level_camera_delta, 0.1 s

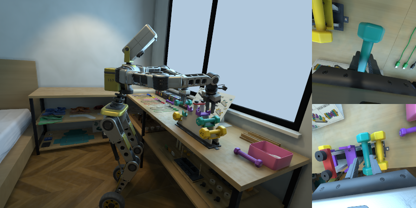R 355 255 921, 19 94 28, 45 17 -87, 32. L 267 327 1339, 1 100 -4, -37 4 93, 25. Base. Camera 471, 2 25 97, 100 -8 0

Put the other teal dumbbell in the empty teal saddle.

R499500500500500500500 L501478452498499498476
